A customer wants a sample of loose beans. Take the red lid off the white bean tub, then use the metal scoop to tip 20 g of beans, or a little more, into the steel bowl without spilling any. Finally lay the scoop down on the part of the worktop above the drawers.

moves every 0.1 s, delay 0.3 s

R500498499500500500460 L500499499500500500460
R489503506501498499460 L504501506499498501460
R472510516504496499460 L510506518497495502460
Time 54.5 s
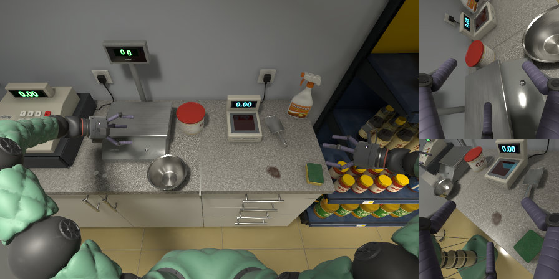C554 R605663358429546554556490582102e605576276 L421667387582547533517536408102e396586301

R456518526505494498500 L515510529496492503500
R448521531506493498460 L518513535495490504500
R446522533507493497460 L519513537495490504460
R445522532507492497460 L519512536494490504460
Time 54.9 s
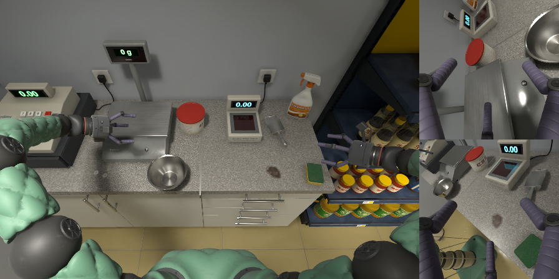C554 R598666363428545553553488584087e604578279 L424669391580549535520533408094e398587303

R445522532507492497460 L519512536494490505460
R445521533507492497460 L519513536495489505460
R445522533507493497460 L519513536495489505460
R445522533508493497473 L520513536495489504460
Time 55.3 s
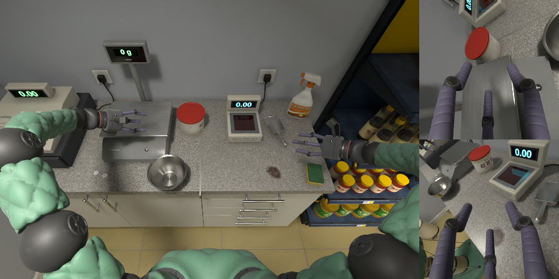C554 R581673374425544549545480587046e601583289 L430674403573555540528528408062e403590309

R445522532508493497500 L519512536495489504460
R445522532507492497500 L519513536495489504477
R445522533507493497500 L519513536495490505500
R445522533507493497500 L520513536494490505500
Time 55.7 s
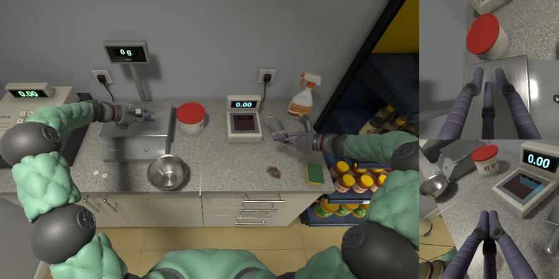C554 R563681385422542546536471589002e597590300 L437679415565561545538524411018e408593315

R445522533507493498500 L519512536494490505500
R445522533507492498500 L519512536495489504500
R445522533507492498500 L519512536495489504500
R445522533508493497500 L519512536495489504500
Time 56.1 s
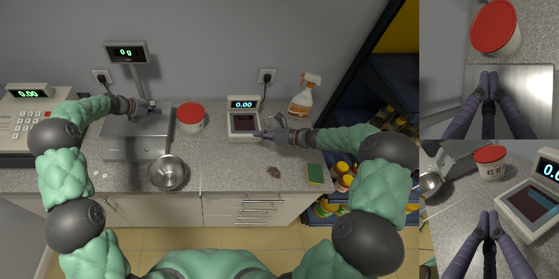C554 R545689396419542542527464589002e589598311 L443684427557568547547521414002e415598322

R445522533508493497500 L519513535495490505500
R446521533508493497500 L520513535495490504500
R456516526506494498500 L516510528496491504500
R473509515
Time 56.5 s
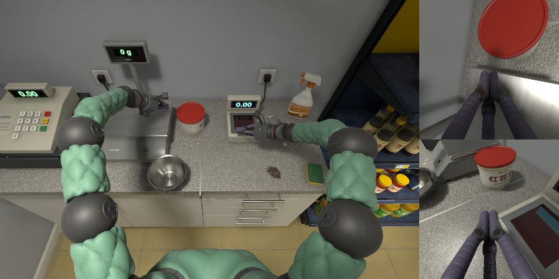C554 R529696405417541538519457588002e582606319 L448688438549573548554518418002e421604328

R489503506 L504500506
hold
R500498499
hold
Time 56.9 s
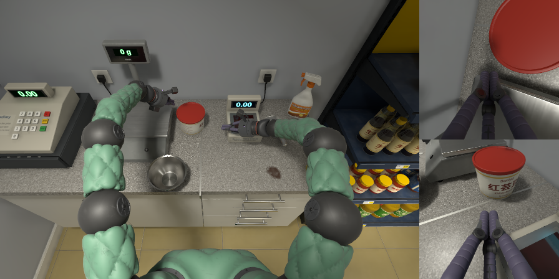C554 R516701413416541535513452587002e573616327 L453691446541577549561517422002e430613333

hold
hold
R501497498 L500497497
R501496498
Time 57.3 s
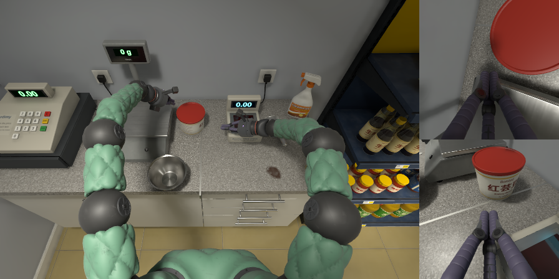C554 R516701414416541535513452587002e572616328 L453691447541577549561517423002e430613334

hold
hold
hold
L503505501
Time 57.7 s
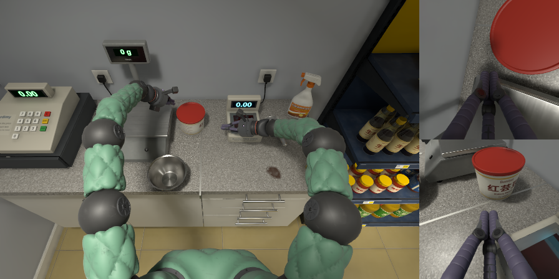C554 R516701414416541535513451587002e572616328 L453691446541577549561517423002e430613334

L506512504
L508518505
L508518504
L507514501500500499500
L508509497
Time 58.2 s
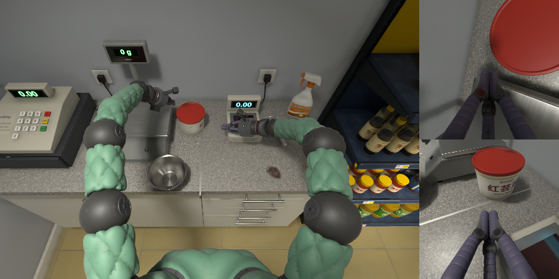C554 R516701414416541535513452587002e573616328 L454693447541577549561517423002e431615334

L511504493499502497500
L516501489498503495500
L521500486496505492500
L525500485494506490500
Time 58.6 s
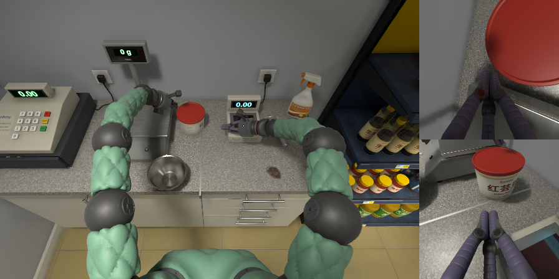C554 R516701414416541535513452587002e572616327 L457699448542577549561516422002e432620336

L527500484493508488500
L527500485493508486500
L526500484493508486500
L522501485494507488500
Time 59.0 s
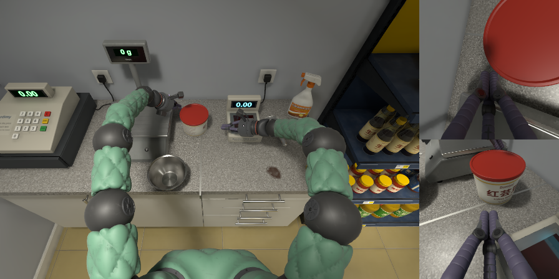C554 R516701414416541535513452587002e573616327 L463699444551575543558507419002e433622336

L510501484495506490500
L498502483496505492500
L490503480497504493500
L489504477497503494500
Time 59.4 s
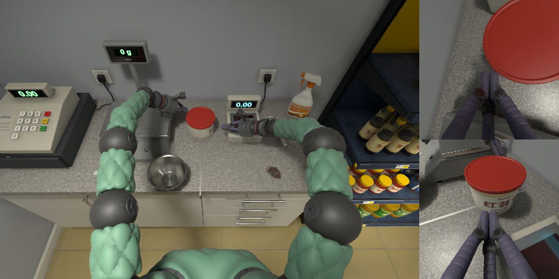C554 R516701414416541535513452587002e573616327 L471700440564570532551493414002e434628337

L491504475497503495500
L493503476498503495500
L497502482
L498501489
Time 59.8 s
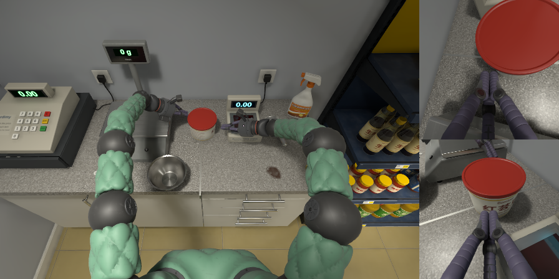C554 R516701414416541535513452587002e573616327 L469702434571566526546486412002e430627336

hold
L500498497
hold
hold
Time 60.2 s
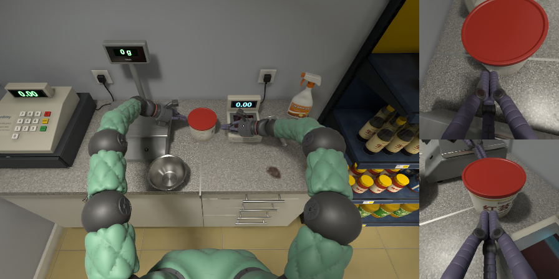C554 R516701414416541535513452587002e573616328 L468703429574563524544483412002e427626335

R493504500 L501499498
R486508502 L502501498
R481509504 L503502498
R481506506 L504502498
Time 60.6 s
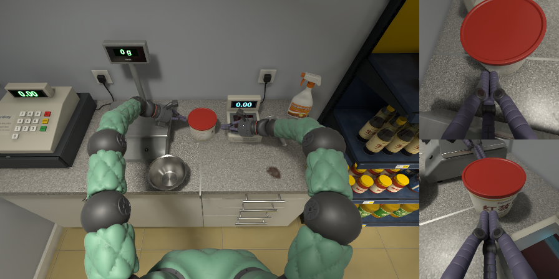C554 R516701414416541535513452587002e572616328 L467703429574563524543483412002e427625335

R483502506 L506500498
R486500505 L508499498
R488499504 L510498497
R489499502 L510498497
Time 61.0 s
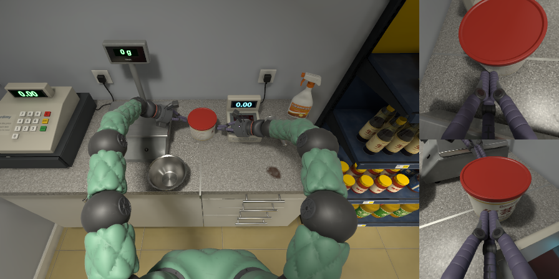C554 R511704415416541535513452587002e569619330 L468704429574563524543483412002e428626335

R489499501 L511499496
R486499500 L514499495
R483499500 L518500494499501499500
R481500500 L520500493
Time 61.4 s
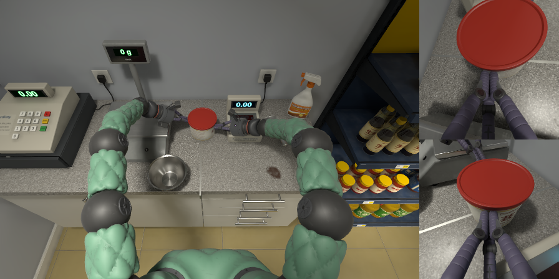C554 R508704417416541536513452586002e567620330 L470704429573564525544484412002e428624335

R481500499 L521501493
hold
hold
R482500496494495504500 L520502492503501498500
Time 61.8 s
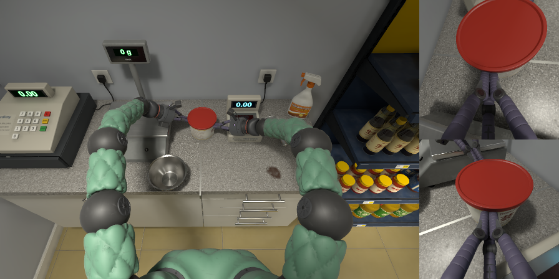C554 R507704418417541538515451586002e566620330 L470703429572565526546485412002e428622335

R482500496488493507500 L520502492508499499500
R482500496482491510500 L520502491511497501500
R483500497480491511500 L520502491513497501500
R483500497479491511500 L520503491513497502500
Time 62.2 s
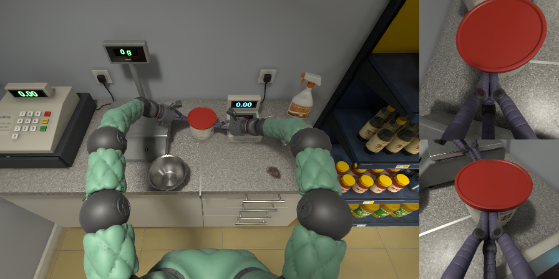C554 R507704419416541536515454587002e566621331 L470703429571565528547487413002e428620334

R483501496479491511500 L520504491513496502500
R482501496479490511500 L520503491513496501500
R483501495480490511500 L519503491512496501500
R483502495485492508500 L519504491508498500500
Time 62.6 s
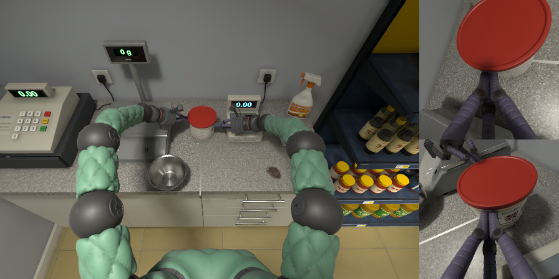C554 R507704419410537523514474596002e565630334 L470703429566562543553503415002e426613331

R483502494 L520506491
hold
hold
hold
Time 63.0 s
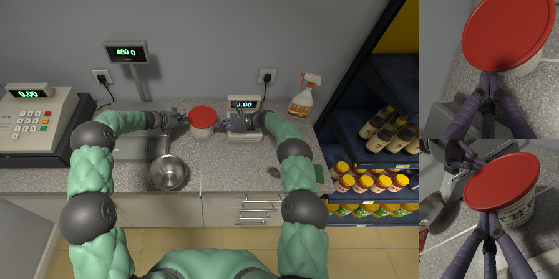C554 R507703419405530510508494599002e562643336 L470702429560558555558516420002e426609328

hold
hold
R488501496499498498500 L514505494495501494500
R493500496498499495500 L509503496490499492500
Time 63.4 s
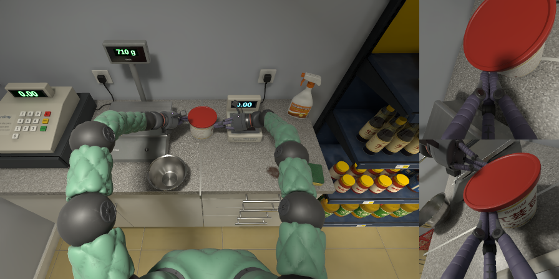C554 R507703420405530509508495600002e562643336 L470702429559559555558517420002e426609328

R497500497498501492500 L503501498485497491500
R502499497498504490500 L497499500482495491500
R504500496497509490500 L493497500480495493500
R506500494495514492500 L488494498480494494500
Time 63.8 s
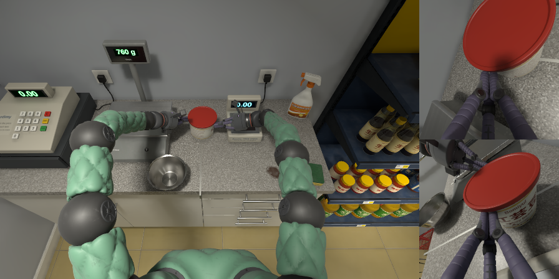C554 R508703420406533509508496600002e563640336 L470703428561560553560509420002e426610329

R511498491492518496500 L481486493481494495500
R514497489490519499500 L477478489482494496500
R512497490492515500500 L482479489487496497500
R508497494
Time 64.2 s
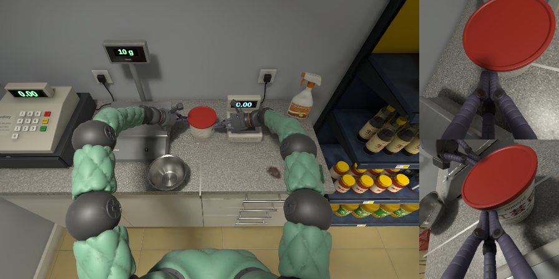C554 R508704418411542517518499598002e566627334 L468702428563565543564487424002e425611330

R504498497498503500500
L499498499
hold
hold
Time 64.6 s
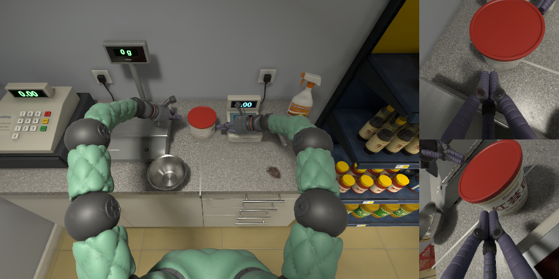C554 R512703417414544527533507594002e569621332 L463697426563568536567475430002e423608330

hold
hold
R499498498
hold
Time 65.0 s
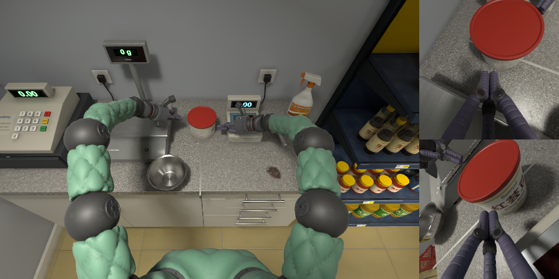C554 R512703416414544527533507594002e569621332 L462697426563568536567475430002e423608329

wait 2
R500497500495505503530 L494486495501500499500
R500496501490510506500 L487475491502500498500
R499495502487514509500 L480466487503500498500
R499494502486516509500 L477465483503500498500
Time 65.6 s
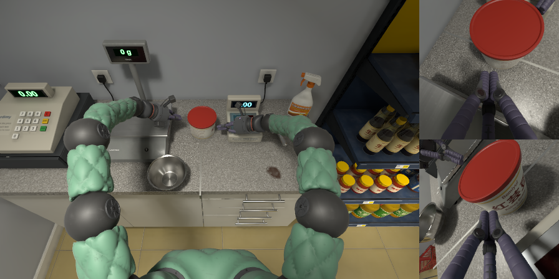C554 R512703416414544527533508594002e569620332 L462697426564568536567475430002e423607329

R499495503486516509500 L475468480503500498500
R499496503485516509500 L472471478503501497500
R499495503485516509500 L468476475503501497500
R498495503486515509500 L466479473503501497500
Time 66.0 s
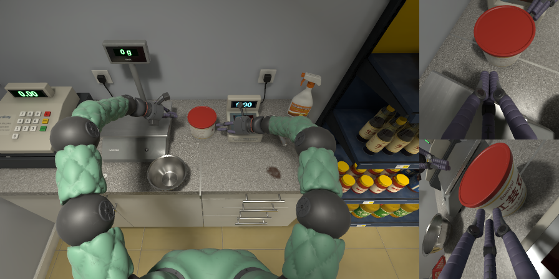C554 R512702417415540534545524586032e570619331 L456687422565566538566476429002e418598323

R495496504490511507500 L465481470503501498500
R490497505494507504500 L464482470503501498500
R486497507 L464483469503501498500
R483498508 L464484470503500497500
